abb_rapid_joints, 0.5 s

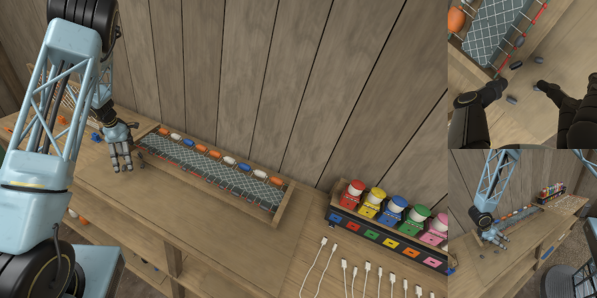R joints 9 47 26 107 -63 34 -123, 752 72 111, 22 -18 -96, -97 -12 -20, 59, tips 0 -42 176, 30 124 157, 0 40 178, -30 123 158. Torso joints 603. Base. Camera -111 -324 878, 76 -4 -65, 1 -100 7
MoveAbsJ [8.9,46.8,25.8,106.5,-63.2,34.4,-122.8], vmax, fine, tool0;
g_MoveTo 58.9;
Set_thumb [0.0,-42.0,175.9];
Set_index [30.3,124.5,156.8];
Set_middle [0.0,40.2,178.2];
Set_ring [-30.3,123.3,158.4];
Set_torso [603.2];
Set_base [0.0,0.0,0.0];

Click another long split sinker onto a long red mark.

MoveAbsJ [8.6,46.3,24.8,105.4,-47.0,34.7,-95.1], vmax, fine, tool0;
g_MoveTo 59.8;
Set_thumb [0.0,-42.6,175.9];
Set_index [30.3,125.0,156.4];
Set_middle [0.0,40.6,178.2];
Set_ring [-30.3,124.6,157.0];
